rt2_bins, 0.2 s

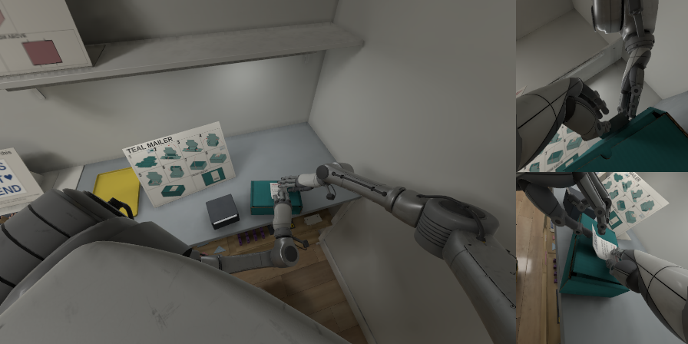R 617 76 64, 2 -1 -100, -7 100 -1, 39, tips 31 105 100, 28 155 105, 5 167 109, -19 157 105. L 525 142 121, 73 46 -50, -45 -22 -87, 13, tips 16 -37 134, 25 -66 135, 7 -66 135, -11 -44 72. Base. Head 28 52. Camera 120 36 818, 54 29 -79, 47 -88 0

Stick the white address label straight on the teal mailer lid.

0 128 128 125 128 128 128 193 128 127 129 128 128 128 128 128 128 128 128 128 127 128 126 124 136 128 244 128 128 128 128 128 128 128 128 128 128 128 128 128 128 128 128 128
